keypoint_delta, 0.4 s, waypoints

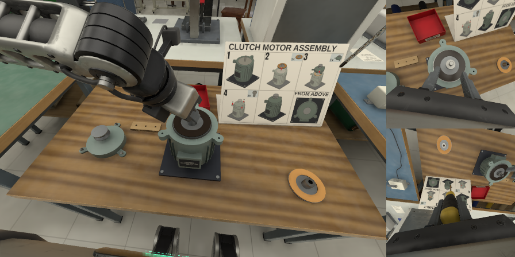R 295 15 247, 0 96 30, -96 9 -26, 29. L -20 252 255, 28 86 43, 83 0 -56, 50. Base. Head 6 51. Camera 489, 0 78 63, 100 0 0

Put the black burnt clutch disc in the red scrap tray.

R500500500473502492527497507 L514548525 B500500500
